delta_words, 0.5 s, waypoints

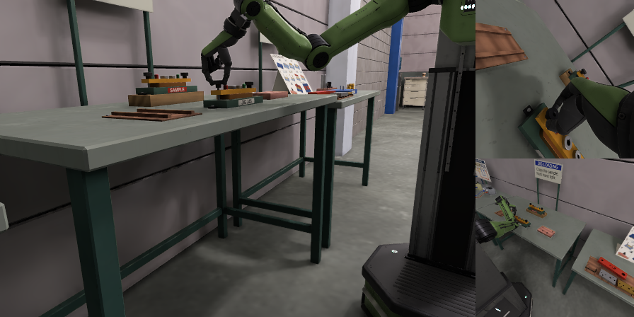R -57 6 976, 7 97 21, -96 1 27, 12, tips 16 28 124, 16 66 125, 7 45 63, -10 43 56. Base. Camera 944, -1 24 97, 100 2 0

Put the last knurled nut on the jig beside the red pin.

R down 6 tipaway 0 close 12t502520494i503481494m500500500r500500500
